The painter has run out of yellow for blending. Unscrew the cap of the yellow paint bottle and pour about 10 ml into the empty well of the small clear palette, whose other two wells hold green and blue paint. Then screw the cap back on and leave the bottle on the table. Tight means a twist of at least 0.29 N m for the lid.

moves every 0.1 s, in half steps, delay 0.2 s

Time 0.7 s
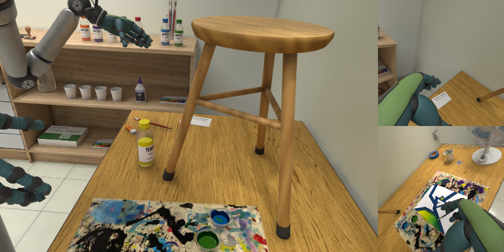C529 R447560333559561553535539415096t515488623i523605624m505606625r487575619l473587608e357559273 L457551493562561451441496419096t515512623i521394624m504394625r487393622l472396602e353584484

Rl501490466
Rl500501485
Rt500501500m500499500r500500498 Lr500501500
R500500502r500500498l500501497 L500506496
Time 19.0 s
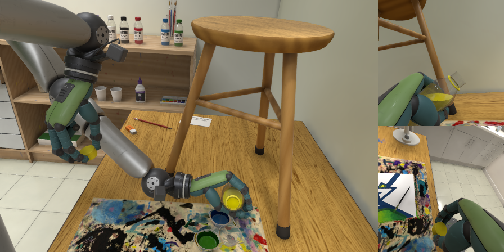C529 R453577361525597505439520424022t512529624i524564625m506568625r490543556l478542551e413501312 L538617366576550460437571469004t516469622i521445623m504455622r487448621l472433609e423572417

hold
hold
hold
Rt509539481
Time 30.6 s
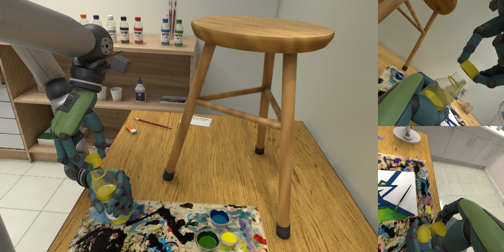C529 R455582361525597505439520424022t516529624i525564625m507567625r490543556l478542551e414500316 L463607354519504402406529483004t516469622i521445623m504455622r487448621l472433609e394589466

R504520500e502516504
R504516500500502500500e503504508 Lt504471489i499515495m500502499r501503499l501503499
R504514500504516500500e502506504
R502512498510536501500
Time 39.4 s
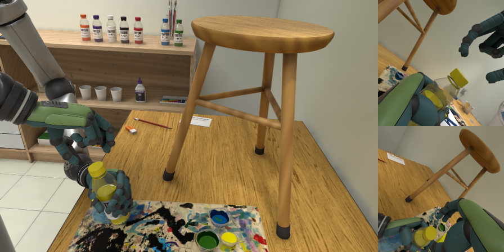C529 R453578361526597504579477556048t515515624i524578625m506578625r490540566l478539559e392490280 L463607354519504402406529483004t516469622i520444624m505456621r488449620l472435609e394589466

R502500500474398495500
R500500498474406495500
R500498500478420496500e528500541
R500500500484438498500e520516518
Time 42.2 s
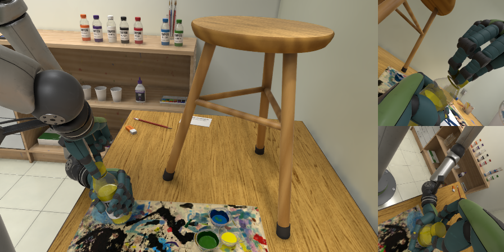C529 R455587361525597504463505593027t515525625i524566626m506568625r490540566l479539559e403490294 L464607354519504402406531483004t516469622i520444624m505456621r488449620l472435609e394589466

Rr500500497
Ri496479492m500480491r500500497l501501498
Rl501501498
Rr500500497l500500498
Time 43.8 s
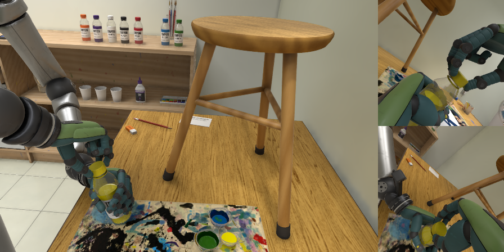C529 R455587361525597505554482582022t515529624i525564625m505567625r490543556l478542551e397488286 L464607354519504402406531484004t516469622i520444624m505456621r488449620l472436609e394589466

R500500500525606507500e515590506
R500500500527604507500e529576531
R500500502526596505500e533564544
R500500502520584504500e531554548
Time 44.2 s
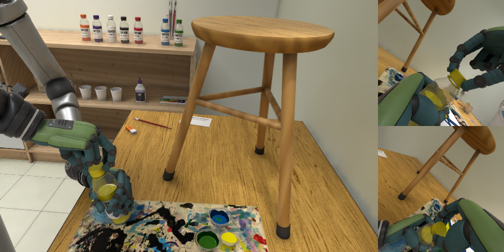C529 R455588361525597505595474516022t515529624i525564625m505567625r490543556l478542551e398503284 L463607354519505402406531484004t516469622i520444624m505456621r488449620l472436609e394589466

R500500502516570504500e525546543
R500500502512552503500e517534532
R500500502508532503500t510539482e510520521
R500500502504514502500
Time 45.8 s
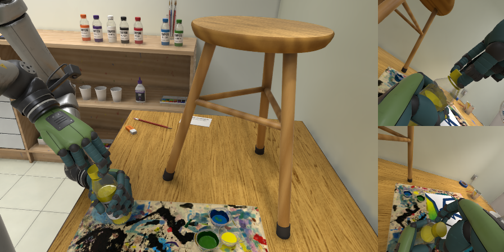C529 R455587362526597504579482441028t508526623i525566625m507572625r490543556l478542551e405518296 L464607354519505402407532483004t515469622i520444624m505456621r488449620l472435609e394589465

Ri499502500m500498500
R500494500t502499500m500498500r500500503l500500503
R496482500m500498500r500500502l500500502
R490462499t501497500i500503500m500502500r500500502
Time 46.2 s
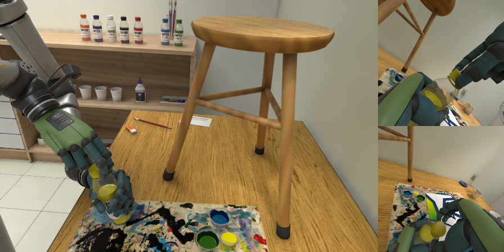C529 R455588362525597504579482441043t513519624i524576625m506577626r490541563l479539557e405518295 L464607354519504402407531483004t515469622i520444624m505456621r488449620l472435609e394589465

R486444498
R484436496t501497500i500504500m500503500l501500501e495460487
R486444496i500502500r500500501e497462490
R490462499e497476494
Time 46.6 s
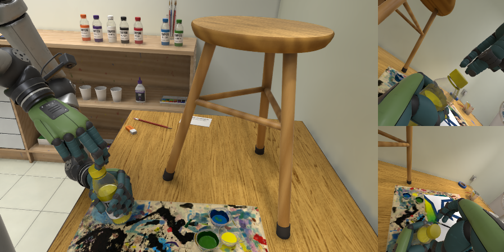C529 R453580361525597505579482441046t515517624i524577625m506578626r490541565l478539559e405514294 L464607354519504402407531483004t515469622i520444624m505456621r488449620l472435609e394589465

R496484500t500499500
hold
hold
hold
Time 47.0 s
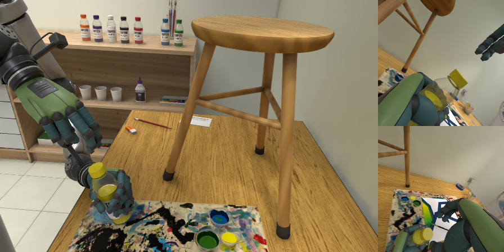C529 R451572361525597504579482441050t515515624i524579625m506579626r490541566l479539559e404509292 L464607354519504402407531483004t515469622i520444624m505456621r488449620l472435609e394589465

R502512500
R506526501t500501500m500499500 L498500500500500502500
R510540501t500505500i500498500m500497499r500500499
R512550499t500502500m500497500r500499500e503526508 L498500500500500502500
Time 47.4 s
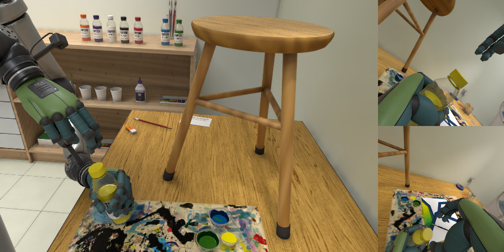C529 R451573361525597504579482441050t515514624i524579625m506579626r490541566l479539560e404509292 L464607354519504402407531483004t516469622i520444624m505456621r488449620l472435609e394589465

R512552499t500505500i500497500m500497500e503526510
R512548501t501514497i499493499m500493498r500500498l500500498e503526510
R508538501t500502500i500497500m500498500r500501500l500499500e503522508
R506526501t500507499i500496500m500496500r500500499l500500499e501514506
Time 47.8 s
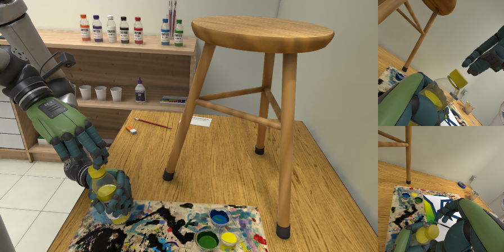C529 R454582361525597504579482441044t515518624i524577625m506576625r490540566l479539560e405515294 L463607354519504402406530483004t515469622i520444624m505456621r488449620l472435609e394589465

R504512500t499494501i500501500m500502501r500500501l500500501
hold
R500500500r500500501
Rt500502500i500498500m500497500
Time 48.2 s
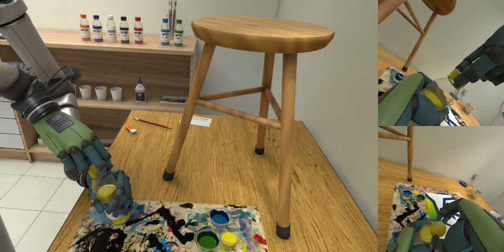C529 R455588361525597504579482441033t515525624i524572625m506572625r490540565l479539559e405518295 L463607354519504402406530483004t515469622i520444624m505456621r488449620l472435609e394589465

Rt500505500i500497500m500495500 Lt505471489l500502500
Ri500497500
Rt500504500i500497500m500495500
Rt500503500i500497500m500495500
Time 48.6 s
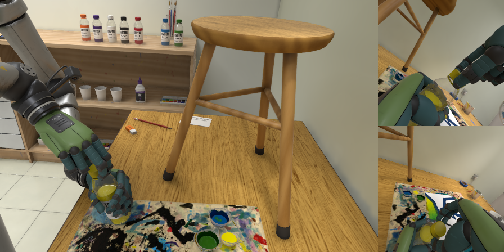C529 R455588361525597504579482441034t515522624i523572625m506571625r490540566l479539559e405518295 L463607354519504402406530483004t516469622i520444624m505456621r488449620l472435609e394589465

Rt500503500m500495500 Lt503471489l500503499
Rt500499500i500497501m500501500
Ri500497501
Rt500499500i500496500
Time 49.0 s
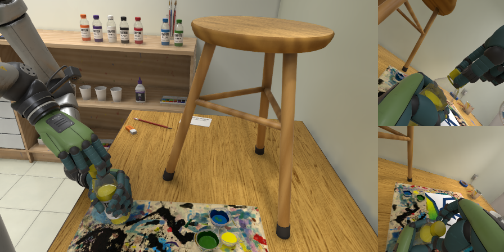C529 R455588361525597504579482441028t515525624i523568625m506567626r490540566l479539559e405518295 L463607354519504402406530483004t517469622i519444624m505456621r488449620l471436609e394589465

Rt501516496i499494498m499491497r500500499l500500499
Rt503529491i498488496m499485495r500500497l501500497
Rt502525492i499489496m500488495
Rt503527491i499486496m500487495r500500497l501501497
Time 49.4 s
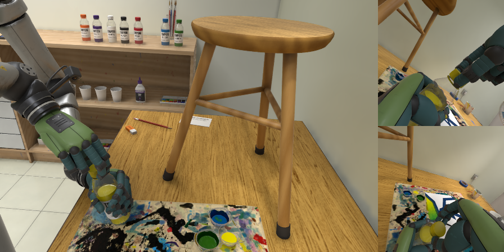C529 R455588361525597504579482441026t515525624i523566626m506567625r490540566l479539559e405518295 L463607354519504402406530483004t516469622i519444624m505456621r488449620l471437609e394589465

Rt503529489i498485495m500486494r500500497
Rr500500497l500500498
Rr500500497l500500498
Rl500500498
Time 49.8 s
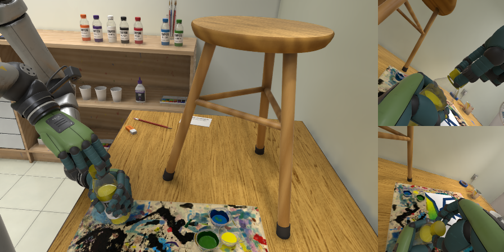C529 R455588361525597504579482441024t515527624i524566625m506565625r490540562l479540556e405518295 L463607354519504402406530483004t516469622i519444624m505456621r488449620l471437609e394589465

R500500500502504500500r500501497l500501498 Ll501501500
R500500500508524501500
R500500500512546503500
R500500500514558504500r499501499l500501499e512534536
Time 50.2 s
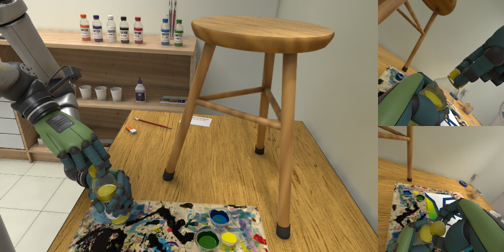C529 R455588361525597505578482440024t515528624i523566625m507565625r490540558l479540553e405518295 L463607354519504402406530483004t516469622i519444624m505456621r488449620l472437609e394589465

R498502500514556504500t507532487i498485495m499483493e510530533
R498502500510536503500t510535485i497483494m498480491r500501499l500501499 L502498500
Rt514538482i497482493m498478490r500501499
R498500500500502500500t516538482
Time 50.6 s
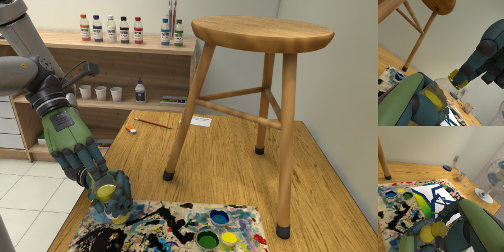C529 R455588361526597505551491414022t508529623i524564625m507567625r490542557l478541552e407525301 L463607354519504402406530483004t516469622i520444624m505456621r488449620l472436609e394589465

Rr500501499
R498500500502504500500t517538481m497477489
R498500500506518503500
R498500500508530503500t518539481
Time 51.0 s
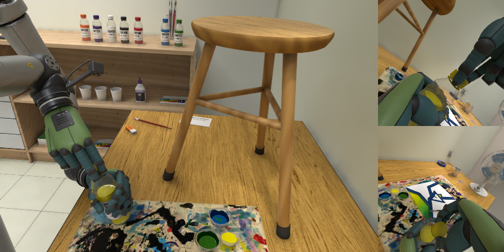C529 R455588361526597504546492412021t507529623i525563624m509567625r490543556l478542551e407526302 L463607354519504402406530483004t515469622i520445624m505456621r488449620l472436609e394589465

R498502500506522503500
Rt521539481m496476488
hold
R498500500t523539481m499476489
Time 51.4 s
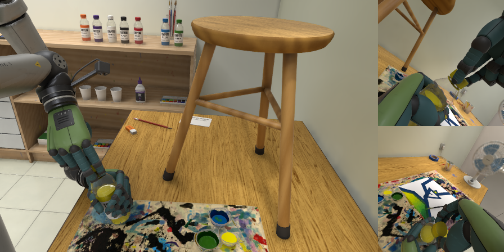C529 R455588361526597504533496406021t506530623i525563624m509567625r490543556l478542551e407529304 L463607354518505402406530484004t515469622i520445624m505456621r488449620l472436609e394589466

Rt517530488i497487495m504484493
Rt507511498i499496499m503495499
Rt500499500i500501500m500501500
Rt500499500i499502500m499501500 Lt505470489l500501500
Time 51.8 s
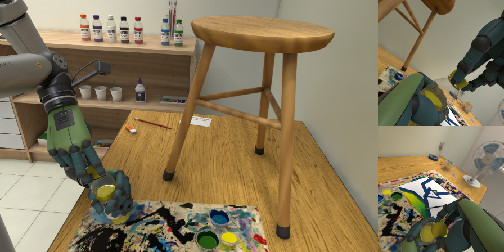C529 R455588361525597505533496406019t506529623i526563624m501564624r490543556l478542551e407529304 L463607354518505402406530484004t515469622i520445624m505456621r488449620l472436609e394589466

R498500500500502500500t501499500i499502500m499502500
R498502500500502500500t502498500i499503500m500502500
Rt503493500i500506500m500505499r500499501l500499501
Rt506491501i500511501m502510500r500499502l500500503
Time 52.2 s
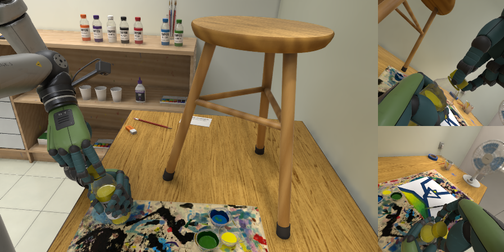C529 R455588361526597505532496405024t504528623i526565624m501568625r490543556l478542551e407529304 L463607354519504402406531483004t515469622i520445624m505456621r488449620l472435609e394589465

Rt507493501i499512501m503508500r500499505l500499504
Rt506497501i498504501m504503501r500499504l501497504
R500496500t504498501i498500500r500499507l501498505 L500500500
R498488500r500499505
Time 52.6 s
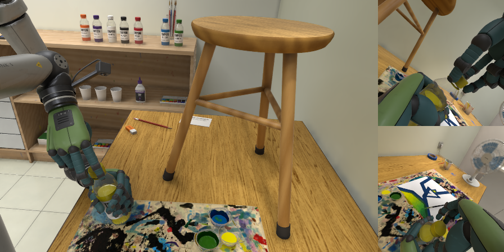C529 R455588361525597504532496405042t510519623i525575625m503577625r490542558l478541554e407529304 L463607354519504402406530483004t516469622i520445624m505456621r488449620l472435609e394589465

R494474497t502497500i500502500m501502500r500499504
R488454497t501498500m501502500l500500501e501474490
R484438496t501498500i500503500m501502500l500500501e503466488
R484438498t500498500i500502500m500502500e503466490
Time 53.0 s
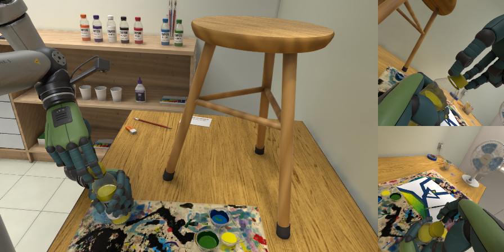C529 R454586361525597505532496405045t514517624i524576625m506577625r490540565l479539559e407528304 L463607354519504402406530483004t516469622i520445624m505456621r488449620l472435609e394589465

R488450499m500501500e503464492
R494474499e502474496
Re502488498
hold
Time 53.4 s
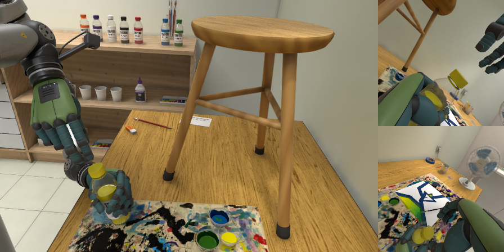C529 R451574361525597505532496405050t515515624i524579625m506579625r490540566l478539559e408521301 L463607354519504402406530483004t516469622i520445624m505456621r488449620l472435609e394589465

R500500500
L500500502
L503500510500498502500
L506500523500496502500e498496516
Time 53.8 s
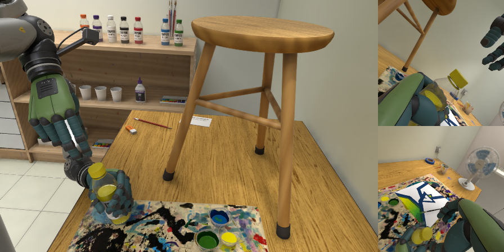C529 R451573360525597504532496405050t515514624i524579625m506579625r490540566l478539559e408519301 L463607354519504402406530483004t516469622i520445624m505456621r488449620l472435609e394589465

L509502545498492504500e491494529
L511504566497486508500e478494538
L515504584497482510500e467494545
L518504591495482509500
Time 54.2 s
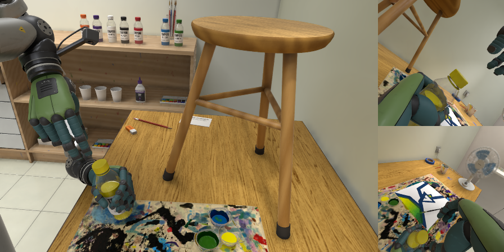C529 R451573360525597504532496405050t515514624i524579625m506579625r490540566l478539559e408519301 L465607359522503403406528480004t516469622i520445624m505456621r488449620l472435609e393588469

L519506597495480511500
L519506599495480511500
L517504597495480509500
L519504597497478510500
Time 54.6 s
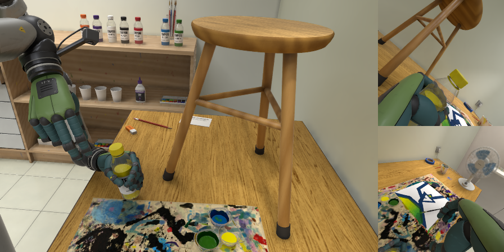C529 R451573360525597504532496405050t515514624i524579625m506579625r490540566l478539559e408519301 L469608379535502406408520466004t516469622i520445624m505456621r488449620l472435609e385586479

L519506597497478512500
L518506593495480511500e480480538
L518508591495482509500t503470489i500516494l501502500
L515508580497484508500
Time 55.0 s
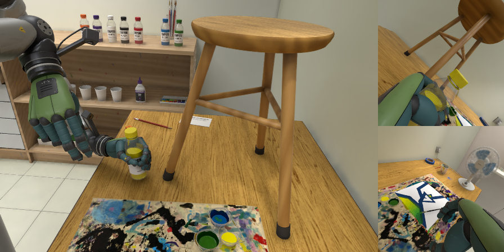C529 R451573361525597504532496405050t515514624i524579625m506579625r490540566l478539559e408519301 L473609400549503413413512452004t516469622i520445624m505456621r488449620l472435609e378583488

L512512558497486508500
L508516539497490506500
L504520519
L501518506
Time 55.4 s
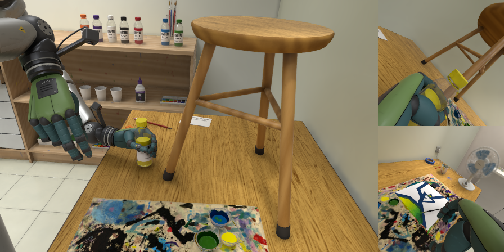C529 R451573361525597504532496405050t515514624i524579625m506579625r490540566l478539559e408519301 L477611417559503419419505441004t515469622i519445624m505456621r488449620l472436609e375579494

L500512500
L500508498
hold
hold
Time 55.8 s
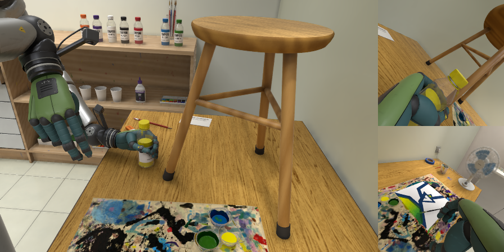C529 R451573360525597504532496405050t515514624i524579625m506579625r490540566l478539559e408519301 L477614419560503420420504440004t516469622i519445624m505456621r488449620l472436609e375579494

hold
hold
hold
hold
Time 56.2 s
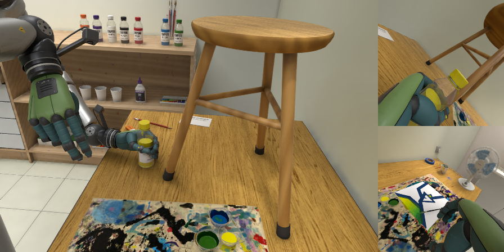C529 R451573360525597504532496405050t515514624i524579625m506579625r490540566l478539559e408519301 L477614419560504420420505440004t516469622i519445624m505456621r488449620l472436609e375580494

hold
hold
Ll501502500
Lt502477493i501510497m500496502r500496501l500499500
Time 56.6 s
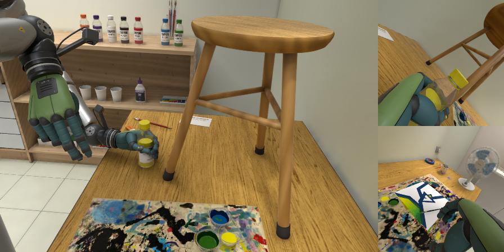C529 R451573360525597504532496405050t515514624i524579625m506579625r490540566l478539559e408519301 L477614419560504420420505440004t516469622i519445624m505456621r488449620l472436609e375580494

Lt500496500i501493501m499480505r499488502l499491501
Lt499515502i501481502m499469505r500477502l501486501
L498506502t499519502i501477501m499470502r500474501l500486500
Lt498520501i501478500l501488499
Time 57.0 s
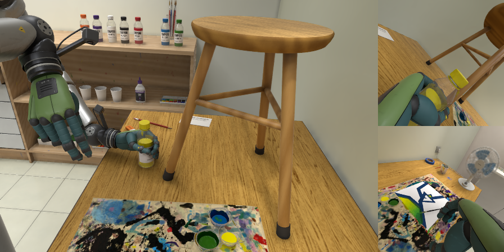C529 R451573360525597504532496405050t515514624i524579625m506579625r490540566l478539559e408519301 L477614419560504420420504440010t516470623i520442624m505449624r487444621l472433610e375580494

Lt499510500i501489499m500490499r500490499l500492499
Lt500502500i500497500
Li500501500
hold
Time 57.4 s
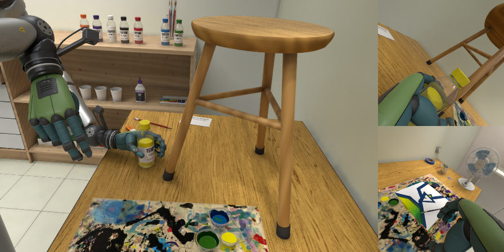C529 R451573360525597504532496405050t515514624i524579625m506579625r490540566l478539559e408519301 L477615420560504420420504440058t515491624i521416625m504419626r487418622l472416610e375580494

Lr500499500
L498500504
L493498507t500501500i500499500m500499500r500499500l500499500
L486496519t500502500i500498500m500498500r500498500l500498500
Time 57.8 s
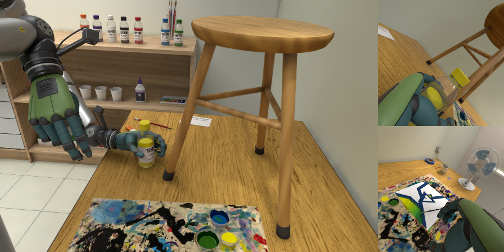C529 R451573360525597504532496405050t515514624i524579625m506579625r490540566l478539559e408519301 L477615420560504420420504440058t515490624i521417625m504417625r487417621l472415609e375580494

L479494530t500501500i500499500m500499500r500499500
L472490539t500504500i500497500m500496500r500496500l501500500
L467488545t500501500i500499500m500499500r500499500l501499500
L464484548t500505500i500495500m500495500r500495500l501498500
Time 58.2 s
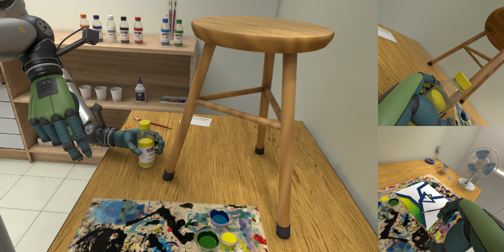C529 R451573360525597504532496405050t515514624i524579625m506579625r490540566l478539559e408519301 L474614423560504420420504440060t515491624i521415625m504416625r487415621l472413609e373577497

L464476548t500501500i500499500m500499500r500499500l500498500
L469468543500498500500t500505500i500495500m500495500r500495500l499495498
L472462537t500501500i500499500m500499500r500499500l500498499e487452543
L479464528t500504500i500497500m500496500r500497500l500496499
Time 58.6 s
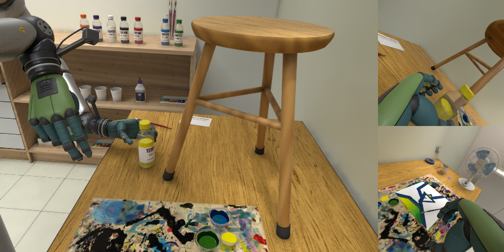C529 R451573360525597504532496405050t515514624i524579625m506579625r490540566l478539559e408519301 L467610433560504420420504440068t515494625i521412625m504412625r487411621l473410609e369569506

L488472519i500498500
L493484509m500498500
hold
hold
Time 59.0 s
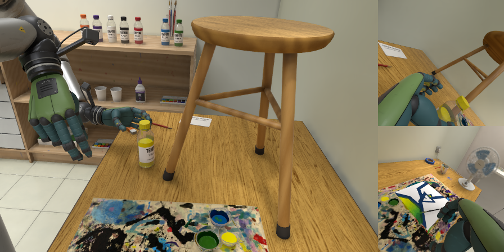C529 R451573360525597504532496405050t515514624i524579625m506579625r490540566l478539559e408519301 L462603439561504421420504440075t515498625i521409625m504408625r487408622l473409608e367561514

hold
hold
hold
hold
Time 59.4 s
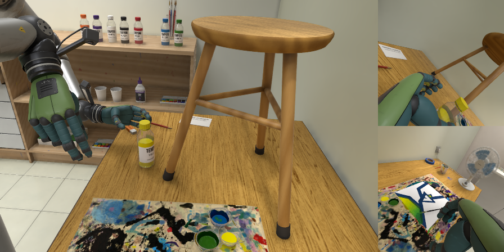C529 R451573360525597504532496405050t515514624i524579625m506579625r490540566l478539559e408519301 L462602440561504421420504440076t515498625i521408625m504408625r487408622l473408608e366560514

hold
hold
hold
hold
